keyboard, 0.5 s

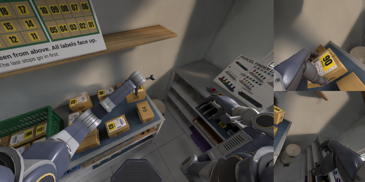R 386 470 272, 0 97 25, 0 -25 97, 76, tips 15 2 124, 21 92 125, 4 92 125, -13 93 122, -28 94 107. L -18 552 480, 0 100 1, 28 1 -96, 83, tips 16 2 125, 21 -96 126, 3 -96 125, -13 -96 121, -27 -91 108. Base. Head 0 50. Camera 749, 0 77 64, 100 0 0

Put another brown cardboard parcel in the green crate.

L> a22 r22 s23 e19 x14 thumb -1 0 1 index 0 1 0
